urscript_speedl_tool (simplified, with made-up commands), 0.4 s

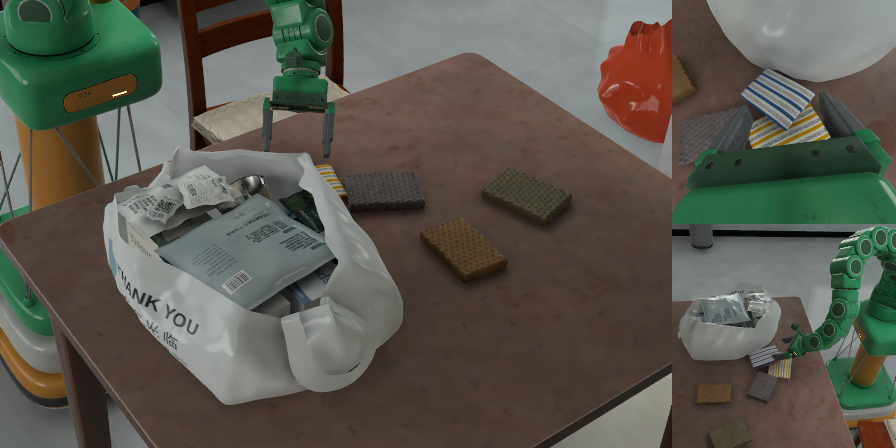R -36 1131 1601, -3 64 -77, -100 -6 -1, 94. Camera 1232, 2 63 78, 100 -3 0

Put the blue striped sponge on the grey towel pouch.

speedl(in_tool([-0.051, -0.008, 0.076, -0.03, 0.00, 0.00]), a=5)
rq_move(0)
